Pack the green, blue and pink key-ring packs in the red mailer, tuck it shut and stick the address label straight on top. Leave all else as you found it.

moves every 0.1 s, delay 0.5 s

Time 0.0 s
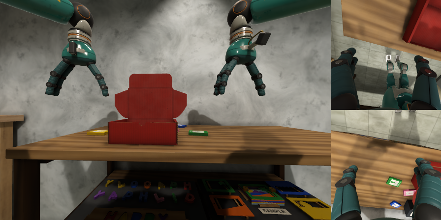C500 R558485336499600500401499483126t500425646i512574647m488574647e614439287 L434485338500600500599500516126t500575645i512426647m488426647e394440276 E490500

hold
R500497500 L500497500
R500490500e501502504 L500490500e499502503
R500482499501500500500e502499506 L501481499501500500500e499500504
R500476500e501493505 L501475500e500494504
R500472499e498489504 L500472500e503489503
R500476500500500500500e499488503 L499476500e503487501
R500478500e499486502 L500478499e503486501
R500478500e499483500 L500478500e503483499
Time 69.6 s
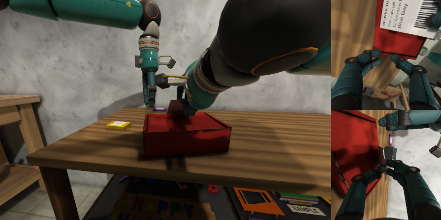C515 R514513327489540591495409540000t500493644i512507646m488506646e594489287 L490515340500600498529498404022t500520646i512481647m488481647e425461302 E503514

R500509501486500498500 L524507501502474500500
R500507502484500498500 L522510499501475500500
R500503503485500499500 L518511498501479500500
R499501503489500499500 L513511498501484500500
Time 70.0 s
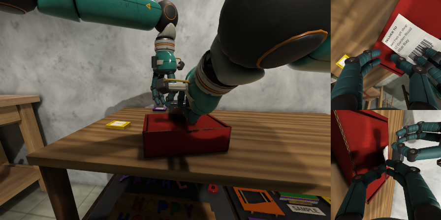C515 R514518325490552585494414551000t500493644i512507646m488506646e594489287 L501516342499600501563502422022t500520646i512481647m488481647e436461304 E503514

R500500501494500499500 L507513499500491500500
Re500495501 L502515499
R500500500 L500515499
L499513500
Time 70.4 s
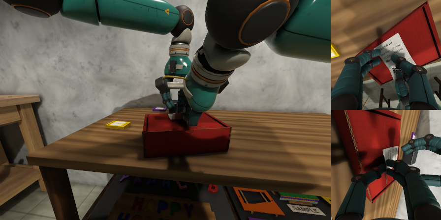C515 R514522325491569572492427568000t500493644i512507646m488506646e594487287 L511520342497600503587503451022t500520646i512481647m488481647e446462304 E503514

L499511500
Lt500502501
L498511501500500501500
Lt500503501
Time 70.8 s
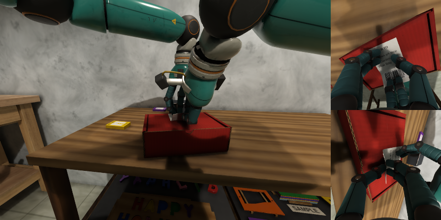C515 R514522325492574566491433574000t500493644i512507646m488506646e593485288 L514525341497600502592504461021t500519645i512481647m488481647e450465304 E503514

Rt500505498i500495498m500495498
Rt500502499i500498499m500498499 Lt500504502
Rt500499500i500501500m500501500
Rt500498500i500502500m500502500 Lt500501501i500501500m500501500
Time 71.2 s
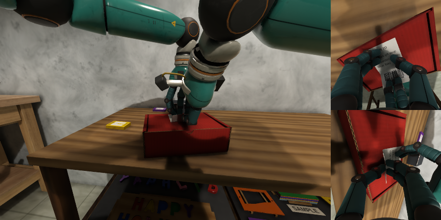C515 R514523325492574566491433574000t500493644i512507646m488506646e594485288 L514526341498600503592503461020t500518644i512481646m488481646e450466304 E503514

Rt500497500i500504500m500504500 Lt500497499i500504499m500504499
Rt500496499i500505500m500505500 Lt500495499i500505499m500505499
Rt500494499i500506500m500507500
Rt500494499 Li500504499
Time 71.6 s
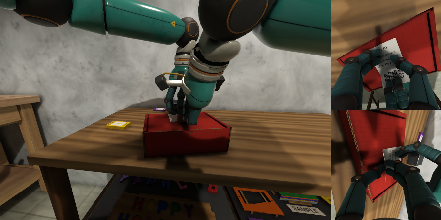C515 R514523325492574566491433574000t500492645i512507646m488506646e594485288 L514526341498600503592503461020t500519644i512481646m488481646e450466304 E503514

Rt500496500i500503501 L498509500
Rt500498500i500502501m500502500 Lt500499500i500501500m500501500
Lt500501501i500499501m500500501
R500501500 Lt500502502i500498501m500499501
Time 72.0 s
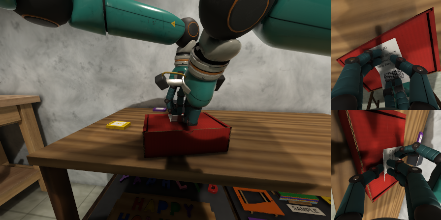C515 R514522325492574567491433574006t500487645i512510646m488510646e593485288 L514526341498600503592503461016t500517643i512483645m488484645e450466304 E503514

R500501499 Lt500503502i500497501m500498501
R501501498t500501500
R501501498 Lt500504502i500497501
R500500498t500502500
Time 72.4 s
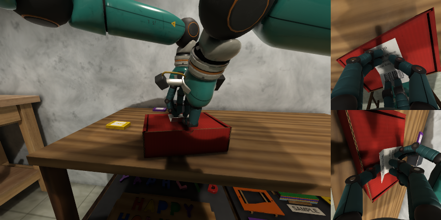C515 R514522325492574567491433574016t500482645i512514647m488514646e593485288 L514526341498600503592503461012t500515643i512486645m488485645e450466304 E503514

Li500497501m500497501
R500499499t500502500
R500500499
R500500498
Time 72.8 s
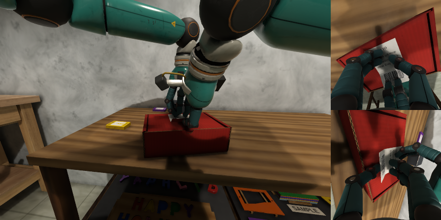C515 R514523324492574567491433574016t500481645i512515647m488515646e594485288 L514526341498600503592503461013t500515643i512485645m488485645e450466304 E503514

Lt500505502i500496501
hold
R500499498t500501499
hold
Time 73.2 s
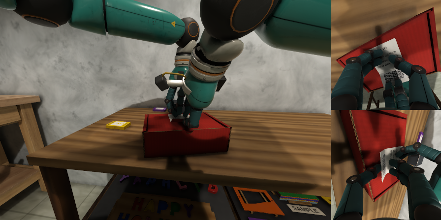C515 R514523324492574567491433574015t500483646i512515647m488515646e593485288 L514526341498600503592503461013t500515643i512485645m488484645e450466304 E503514

R501500498t500502499
Lt500504502
R501499498 Li500498501
R500499498t500501499
R500499498
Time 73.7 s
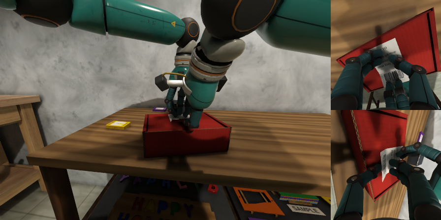C515 R514523323492574567491433574015t500483646i512515647m488515646e594485288 L514526341498600503592503461013t500515643i512484645m488485645e450466304 E503514

R500499498
R501500499
hold
R500501500t500499501
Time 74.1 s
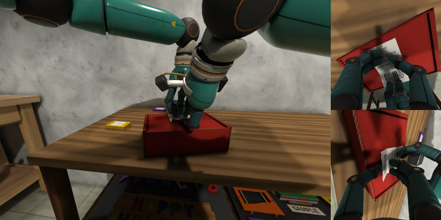C515 R514523323492574567491433574014t500484646i512515647m488515646e594486288 L514526341498600503592503461013t500515643i512484645m488485645e450466304 E503514

hold
R500500500
R500500499
R501500498
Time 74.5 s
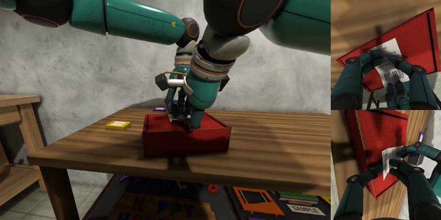C515 R515523322492574567491433574013t500485645i512515647m488515646e594485288 L514526341498600503592503461013t500515643i512484645m488485645e450466304 E503514

R501500496
R501500495
R500500494
R501500494
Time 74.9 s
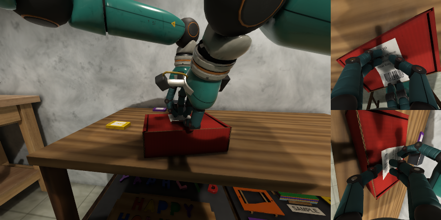C515 R515523322492574567491433574014t500484646i512515647m488515646e594486288 L514526341498600503592503461013t500515643i512484645m488485645e450466304 E503514

R501500493
R501500493
R500500496
hold
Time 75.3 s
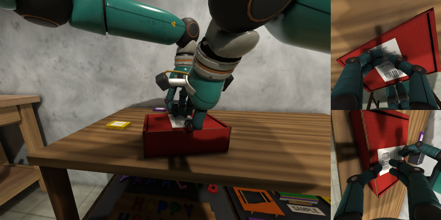C515 R515522319492574567491433574014t500484646i512515647m488515646e594486288 L514526341498600503592503461013t500515643i512484645m488485645e450466304 E503514

hold
hold
hold
hold
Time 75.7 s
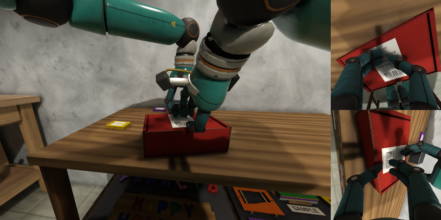C515 R515522316492574567491433574014t500484646i512515647m488515646e594486288 L514526341498600503592503461013t500515643i512484645m488485645e450466304 E503514

R500501502
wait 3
R513498505498500500500t500492500i500508500m500508500
R527495509496500500500t500484500i500517500m500517500 L498507500
R538493512494500499500t500482500i500519500m500519500e537481481 L498498500
R542492513494500499500e540478476 L498489498
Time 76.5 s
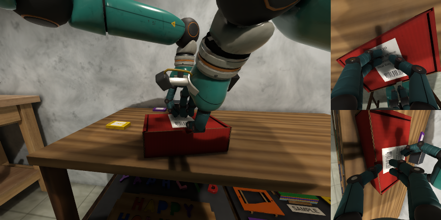C515 R515522316492574567491433574014t500484646i512515647m488515646e594486288 L514526341498600503592503461013t500515643i512484645m488485645e450466304 E503514

R544490514494500499500m500507500 L502487486t500504502i500497501m500498501
R545491513494500499500 L506493474t500502501i500498501
R544492513493500499500 L504506480
R543492513493500499500 L501513493
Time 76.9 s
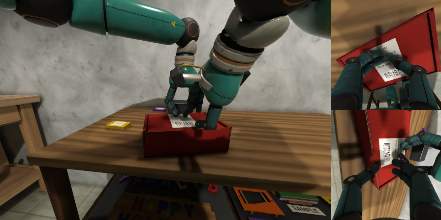C515 R523521319492577563491436576034t500474646i512524647m488524647e600484285 L514526341498600503592503461014t500515643i512484645m488484645e450466304 E503514

R536493512495500499500 L500515500
R528495509496500500500 L500512500
R516497505 L499509500
R506500502 L499507501t500502501
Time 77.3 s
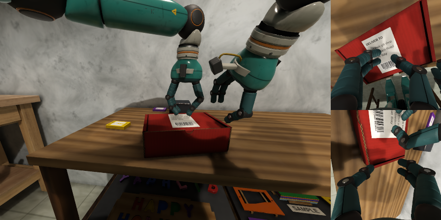C515 R542517324493583556490443582053t500464646i512534647m488534646e616475273 L515523334497600503592504461021t500520646i512481646m488481646e448463304 E503514

L499498501t500503501
L499489498
L502487484e495488499
L504493471
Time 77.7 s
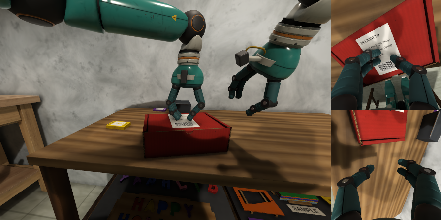C515 R557514328493587550490450586053t500464646i512535647m488534647e625469263 L516526334498600503592503461020t500518645i512481647m488481647e447465304 E503514

L503506477t500499500
L501513492
L500515500
L500513500
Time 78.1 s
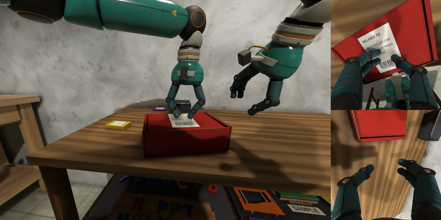C515 R557514328493587550490450586053t500464646i512535647m488534647e626469262 L516523333497600503592504461022t500520645i512481647m488481647e447464304 E503514

L499509500t500501500
R500501501 Lt500502501
hold
hold
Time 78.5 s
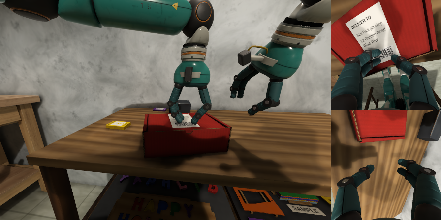C515 R557514328493587550490450586053t500464646i512535647m488534647e626469262 L517526325497600503592504461021t500519645i512481647m488481647e446464304 E503514

L499500500t500508501i500495500m500494500
L499490501t500519501i500485500m500484500
L498477501t500523501i500483500m500484500
L495469500t500512500i500489500m500489500
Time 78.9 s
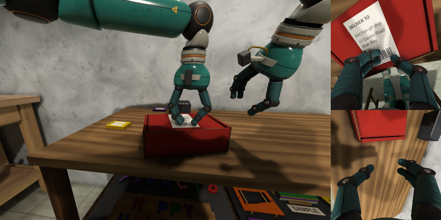C515 R557514328493587550490450586053t500464646i512535647m488534647e626469263 L517526325498600503592503461021t500519644i512481646m488481646e446464304 E503514

L488467500t500502500m500496500
L481468501
L476468502
L474470501499499500500
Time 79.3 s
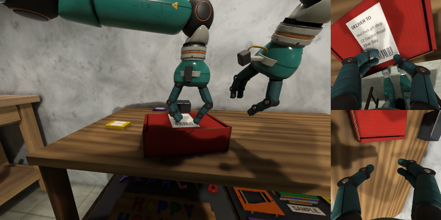C515 R557514328493587550490450586053t500464646i512535647m488534647e625469262 L516523325497600503592504461040t500530646i512473647m488473647e446463304 E503514

L477474501t500499500
L483481501
L491490500
hold
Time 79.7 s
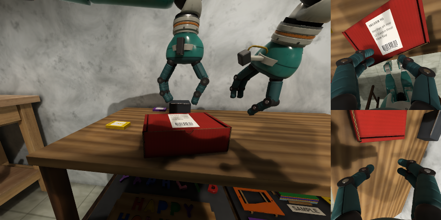C515 R557514328493586550490450586053t500464646i512535647m488534647e625469262 L510509325497600503592504461054t500537646i512466647m488466647e441456303 E503514

hold
hold
hold
hold
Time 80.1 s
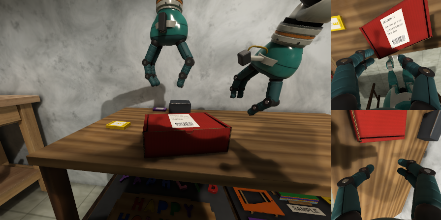C515 R557514328493586550490450586053t500464646i512535647m488534647e626469262 L501499326498600503592503462053t500536646i512466647m488466647e433450302 E503514

hold
hold
hold
hold
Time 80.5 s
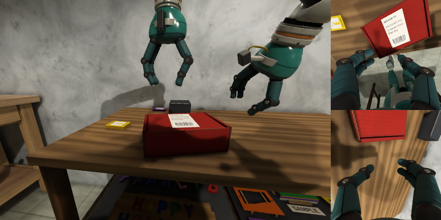C515 R557514328493587550490450586053t500464646i512535647m488534647e626469262 L501499326497600502592503462053t500536646i512466647m488466647e432450302 E503514

hold
hold
hold
hold
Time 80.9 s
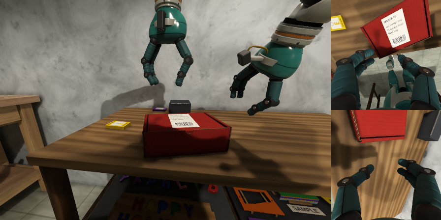C515 R557514328493587550490450586053t500464646i512535647m488534647e625469262 L501499326497600502592503462053t500536646i512466647m488466647e432450302 E503514

done
